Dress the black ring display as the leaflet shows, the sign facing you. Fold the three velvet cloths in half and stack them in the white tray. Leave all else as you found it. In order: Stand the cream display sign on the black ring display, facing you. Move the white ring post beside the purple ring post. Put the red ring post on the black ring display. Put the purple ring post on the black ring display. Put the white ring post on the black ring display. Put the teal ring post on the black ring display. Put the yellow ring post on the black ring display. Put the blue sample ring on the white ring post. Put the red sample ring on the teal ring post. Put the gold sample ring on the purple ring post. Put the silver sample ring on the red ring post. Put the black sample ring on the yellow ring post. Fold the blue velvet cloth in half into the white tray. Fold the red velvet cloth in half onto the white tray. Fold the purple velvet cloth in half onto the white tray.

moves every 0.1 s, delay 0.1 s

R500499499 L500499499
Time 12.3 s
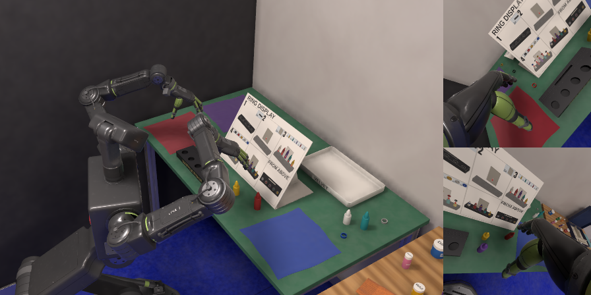C536 R507781614500600500598500520096t515488623i521606624m504606625r487607622l472604602e497748535 L463786707501600500402501479096t515512623i521394624m504394625r487393622l472396602e369765701

R500497499 L500497499
R500492499e500493501 L500492499e500493500
R500485499e500485501 L501485499e500485500
R500479499e500479501 L501478499e500480500
R500475498e499477501 L500473499e501479501
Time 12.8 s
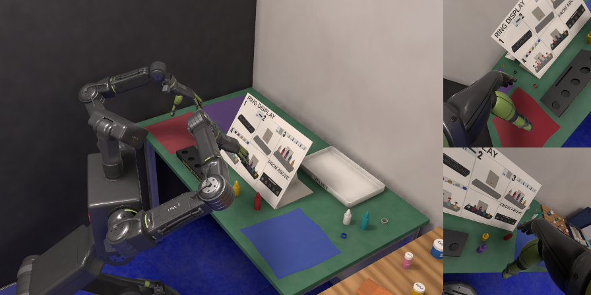C536 R507777614500600500598500520096t515488623i521606624m504606625r487607622l472604602e497744535 L463781707501600500402501479096t515512623i521394624m504394625r487393622l472396602e369761701

R500473499e498476501 L500472499e502478501
R500476499e499478502 L500475499e501479500
R500479499e500480502 L500478499e500480500
R501479499e500480501 L500479498e500480500
R501479499e500479501 L501480498e500480500
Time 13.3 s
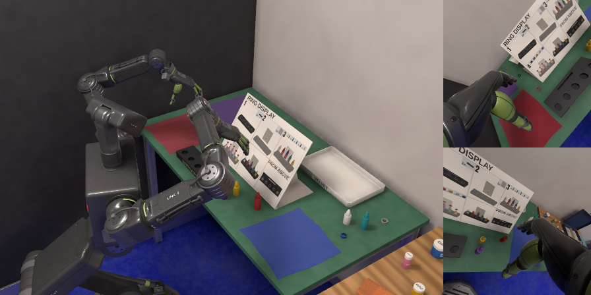C536 R507764614500600500598500520096t515488623i521606624m504606625r487607622l472604602e496733535 L463768707501600500402501479096t515512623i521394624m504394625r487393622l472396602e370750701

R500479499e500479501 L500479499e500479500
R500479499e500479501 L500478499e499479500
R500479499e500479501 L500478499e499479500
R500479498e500479501 L500479499e499479500
R499483498e501481501 L500482499e498479499
